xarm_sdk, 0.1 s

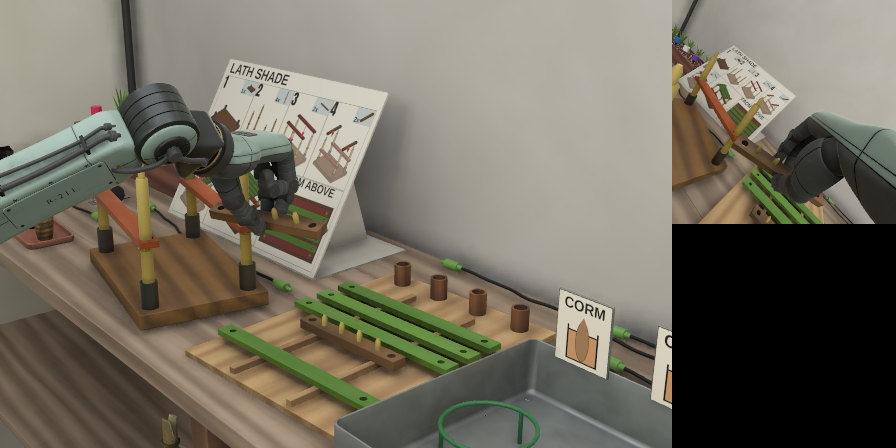R 742 -89 186, 37 14 -92, 86 33 40, 17, tips 19 39 149, 30 75 150, 9 75 150, -14 51 68. Base. Camera 109 -1100 585, 56 76 -33, 80 -60 -1
arm.set_servo_cartesian([742.3, -88.7, 186.3, 156.7, 0.2, 110.7])
arm.set_gripper_position(124)
arm.move_thumb(19.1, 39.1, 148.5)
arm.move_index(30.1, 75.1, 150.1)
arm.move_middle(8.5, 75.0, 149.5)
arm.move_ring(-13.5, 50.6, 67.6)
base.move(0.0, 0.0, 0.0)

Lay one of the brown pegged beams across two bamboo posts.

arm.set_servo_cartesian([742.9, -53.9, 217.4, 151.5, 0.0, 118.7])
arm.set_gripper_position(14)
arm.move_thumb(20.7, 60.2, 141.6)
arm.move_index(28.7, 64.3, 146.9)
arm.move_middle(7.9, 65.0, 145.5)
arm.move_ring(-13.5, 50.6, 67.5)
base.move(0.2, 0.0, 0.0)
